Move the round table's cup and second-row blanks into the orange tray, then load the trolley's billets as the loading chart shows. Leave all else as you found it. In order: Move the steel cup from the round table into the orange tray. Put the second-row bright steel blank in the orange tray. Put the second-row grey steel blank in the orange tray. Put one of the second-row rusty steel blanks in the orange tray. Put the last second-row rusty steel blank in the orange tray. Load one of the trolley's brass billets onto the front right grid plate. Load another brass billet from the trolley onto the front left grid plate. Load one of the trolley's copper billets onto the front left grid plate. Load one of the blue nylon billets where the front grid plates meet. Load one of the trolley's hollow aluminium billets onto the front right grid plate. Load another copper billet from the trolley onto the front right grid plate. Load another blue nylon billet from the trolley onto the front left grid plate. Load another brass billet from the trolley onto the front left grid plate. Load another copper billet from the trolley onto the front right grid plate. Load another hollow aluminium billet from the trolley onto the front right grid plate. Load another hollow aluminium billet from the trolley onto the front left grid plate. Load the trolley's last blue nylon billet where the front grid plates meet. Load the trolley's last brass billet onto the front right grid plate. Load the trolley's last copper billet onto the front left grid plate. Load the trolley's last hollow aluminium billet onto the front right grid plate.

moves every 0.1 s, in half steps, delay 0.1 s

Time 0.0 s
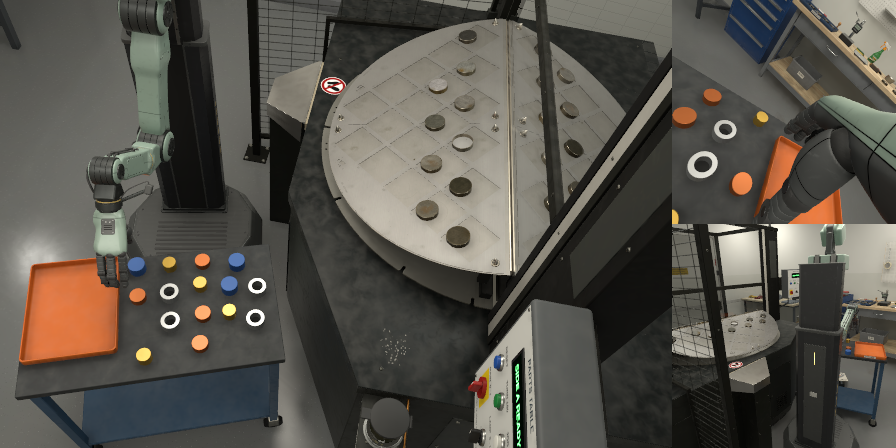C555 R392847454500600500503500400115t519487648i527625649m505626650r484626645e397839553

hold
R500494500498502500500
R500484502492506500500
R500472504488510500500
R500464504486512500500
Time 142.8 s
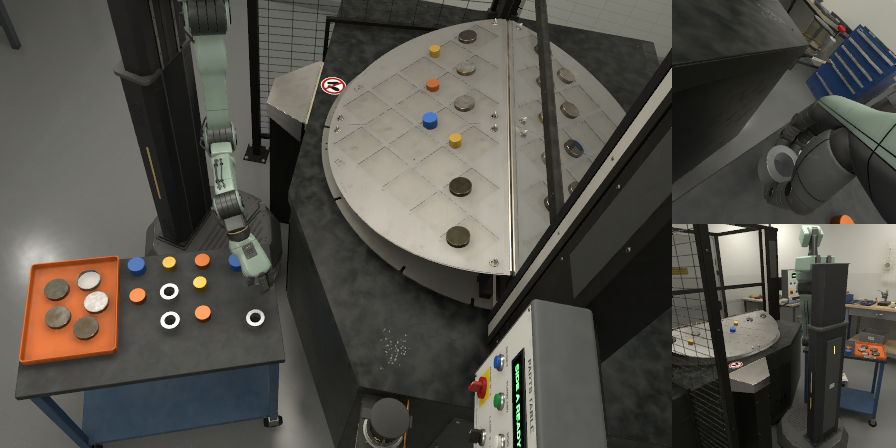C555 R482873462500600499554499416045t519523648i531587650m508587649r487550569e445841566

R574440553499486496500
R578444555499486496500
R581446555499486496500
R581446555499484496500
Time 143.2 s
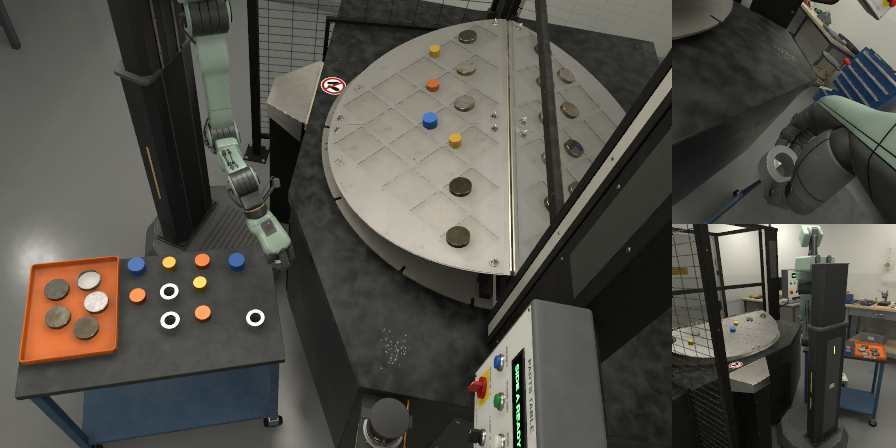C555 R498859473503600497562496422045t519523648i531587650m508587649r487551567e448842568

R580448556499484496500
R580450556500486494500
R583452556499484493500
R583454556497484494500
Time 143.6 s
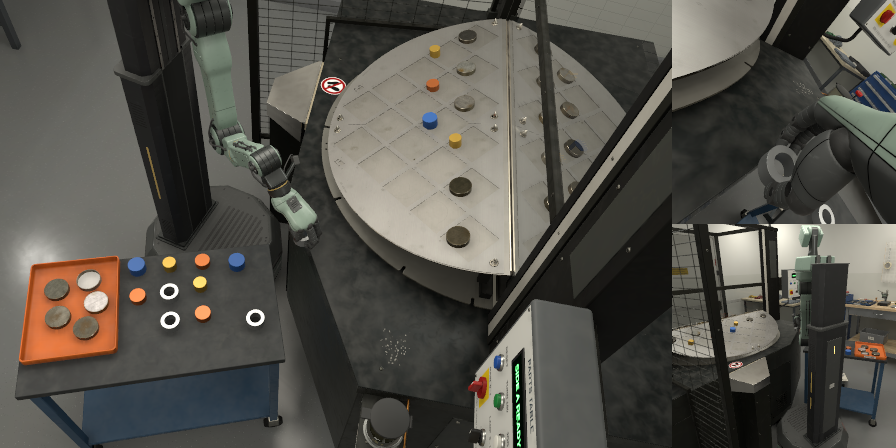C555 R516848486506600496570493429045t519523648i531587650m508587649r487551567e452841567

R583456556499484496500
R584460558500484494500
R585462559499484493500
R585464559497484494500
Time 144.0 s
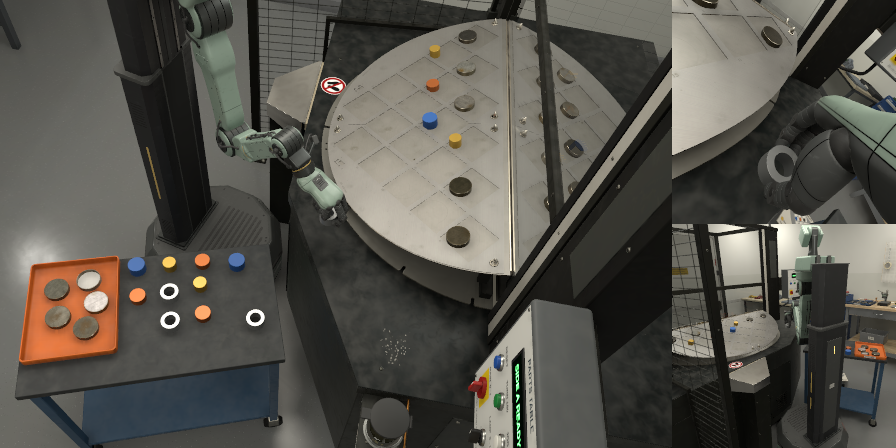C555 R535839498510599495578489439045t519523648i531587650m508587649r487551567e459840565

R585466559499484496500
R588466559499484496500
R588468559499484493500
R585472559499484493500
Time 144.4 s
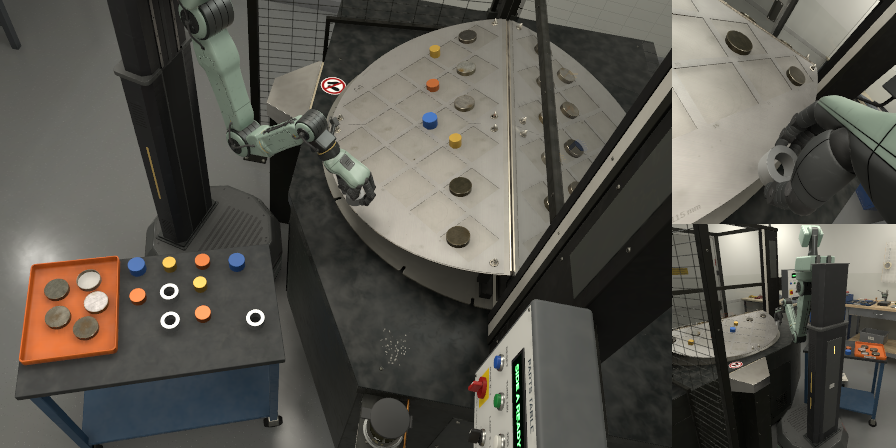C555 R554831511514599494584485449045t519523648i531587650m508587649r487551567e469837564

R587476561497484494500
R587478561497484494500
R587482561497484494500
R590482561499484493500
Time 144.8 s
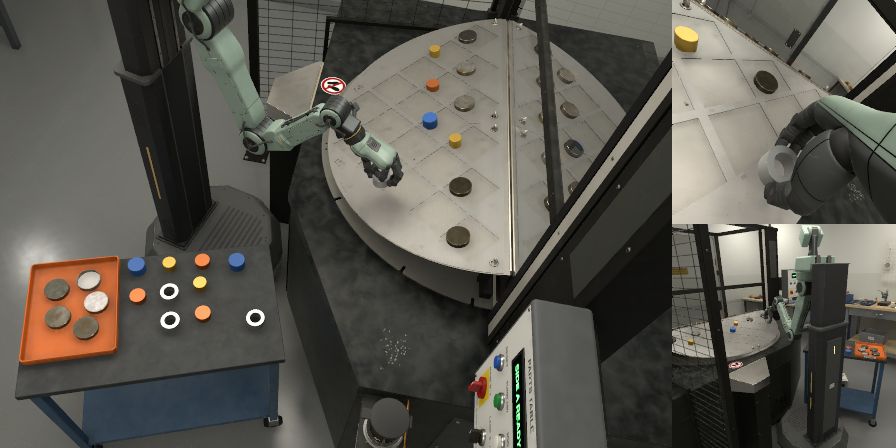C555 R574826525518598494590482459045t519523648i531587650m508587649r487551567e480834565

R590484561499484493500
R588486559496482493500
R587488561496482493500
R584492558497484494500
